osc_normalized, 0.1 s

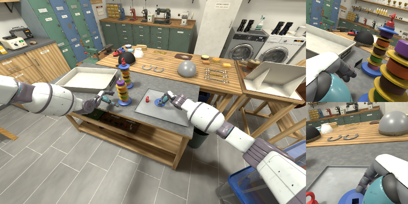R 839 -96 28, 27 60 -75, 92 -40 1, 27, tips 24 25 153, 22 89 154, 9 55 92. L 830 278 70, 37 -67 -64, -91 -41 -10, 119, tips 21 14 152, 30 -130 154, 6 -130 154. Base. Head -2 45. Camera 158 -3 688, 71 -3 -70, -4 -100 0

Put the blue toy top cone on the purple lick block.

[-0.004, -0.001, 0.054, 0.000, 0.000, 0.000, 0.82, 0.000, 0.000, 0.000, 0.000, 0.000, 0.000, 0.000, 0.000, 0.000, 0.000, 0.000, 0.000, 0.000, 0.000, 0.000, -1.00, 0.000, 0.000, 0.000, 0.000, 0.000, 0.000, 0.000, 0.000, 0.000, 0.000, 0.000, 0.000, 0.000, 0.000]
